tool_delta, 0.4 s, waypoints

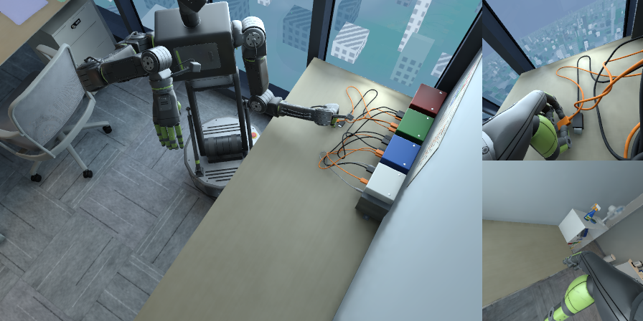R -271 1000 611, 0 100 0, 10 0 -100, 96, tips 15 -12 123, 21 106 124, 4 106 125, -13 107 122, -28 104 102. L 303 1524 937, 23 97 -4, -23 2 -97, 4, tips 17 -31 107, 20 -57 110, 6 -44 67, -9 -40 59, -21 -39 54. Base. Camera 1526, -7 89 44, 100 8 0

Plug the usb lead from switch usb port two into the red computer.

R500500500500500500500 L496490492500498503496t501494496i501513492m500499497r499498497l500499499 B500500500
